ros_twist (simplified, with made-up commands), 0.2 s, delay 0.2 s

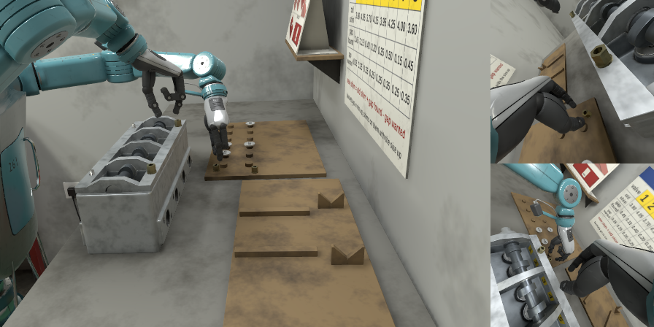R 497 -52 197, 0 0 -100, 98 22 0, 13, tips 15 27 124, 15 66 125, 6 44 74. L 612 10 58, 0 0 -100, -4 100 0, 13, tips 16 -27 124, 15 -67 125, 6 -43 74. Base. Camera 453 -975 430, 21 90 -38, 97 -24 -4

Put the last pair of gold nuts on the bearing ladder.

right_twist: {linear: {x: 0.000, y: 0.000, z: 0.000}, angular: {x: 0.00, y: 0.00, z: 0.00}}
right_gripper: {position: 0.013}
right_thumb: {thumb_x: 0.000, thumb_y: 0.000, thumb_z: 0.000}
right_index: {index_x: 0.000, index_y: 0.000, index_z: 0.000}
right_middle: {middle_x: 0.000, middle_y: 0.000, middle_z: 0.000}
left_twist: {linear: {x: -0.020, y: -0.011, z: -0.054}, angular: {x: 0.00, y: 0.00, z: -0.08}}
left_gripper: {position: 0.013}
left_thumb: {thumb_x: 0.000, thumb_y: 0.000, thumb_z: 0.000}
left_index: {index_x: 0.000, index_y: 0.000, index_z: 0.000}
left_middle: {middle_x: 0.000, middle_y: 0.000, middle_z: 0.000}
cmd_vel: {linear: {x: 0.000, y: 0.000}, angular: {z: 0.00}}
